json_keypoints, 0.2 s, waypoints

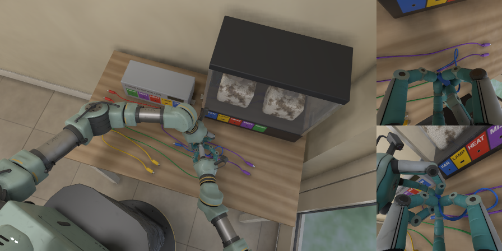R 562 -92 95, 76 56 -33, -9 -41 -91, 2, tips 0 -11 132, 8 4 132, -7 3 132. L 578 -78 86, 16 -30 -94, 45 -82 34, 9, tips 0 14 131, 9 -8 130, -8 -8 131. Base. Camera 245 -186 1101, 33 17 -93, 54 -84 4
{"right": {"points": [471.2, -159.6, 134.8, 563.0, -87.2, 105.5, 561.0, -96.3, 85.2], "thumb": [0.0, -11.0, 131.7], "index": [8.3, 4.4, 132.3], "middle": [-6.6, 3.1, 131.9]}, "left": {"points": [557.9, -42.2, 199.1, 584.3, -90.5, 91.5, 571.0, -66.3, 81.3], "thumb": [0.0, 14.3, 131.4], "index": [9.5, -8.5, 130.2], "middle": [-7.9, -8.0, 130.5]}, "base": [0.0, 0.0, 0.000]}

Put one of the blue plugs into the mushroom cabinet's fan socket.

{"right": {"points": [471.2, -159.8, 134.6, 563.4, -88.6, 104.1, 561.6, -96.8, 86.0], "thumb": [0.0, -1.7, 125.2], "index": [-5.8, -3.5, 121.3], "middle": [6.4, -3.1, 120.4]}, "left": {"points": [558.8, -42.7, 200.5, 584.6, -90.5, 92.4, 571.1, -66.3, 82.5], "thumb": [0.0, 15.8, 131.4], "index": [9.5, -9.0, 130.3], "middle": [-7.9, -8.5, 130.5]}}
